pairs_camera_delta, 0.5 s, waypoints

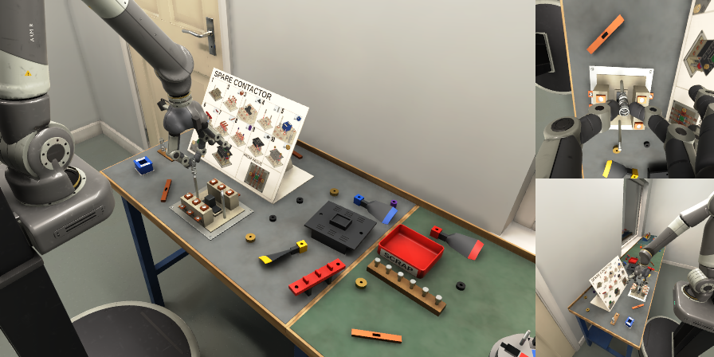R -213 -58 1205, 5 78 63, 70 -47 53, 11, tips 0 -19 176, 30 95 176, 0 15 178, -30 106 172. Base. Camera 831, -1 -80 -60

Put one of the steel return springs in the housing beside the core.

position x=+1 y=+38 z=+29 grip=-11 thumb thumb_x=+0 thumb_y=+7 thumb_z=-3 index index_x=+0 index_y=+0 index_z=+0 middle middle_x=+0 middle_y=-12 middle_z=-4 ring ring_x=+0 ring_y=+3 ring_z=-2 | base forward=+0 left=+0 turn_left=+0.0
